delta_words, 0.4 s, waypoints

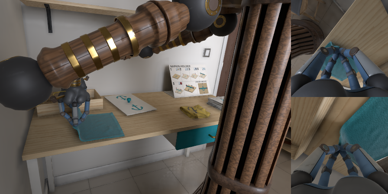R -383 407 975, -5 100 -2, 39 0 -92, 2, tips 0 -10 178, 12 2 178, 2 11 177, -11 -2 179. L -303 405 772, -2 100 0, -93 -2 -36, 1, tips 0 9 178, 12 -2 179, 2 -11 177, -8 -2 178. Base. Camera 498, 2 32 95, 100 -7 0

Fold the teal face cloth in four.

R right 37 up 22 away 15 tipnear 2 tipleft 3 close 2t500527481i464498472m498465473r537502470 L right 36 up 22 away 15 tipright 1 close 1t500474481i462502470m498533474r534502471 B500500500
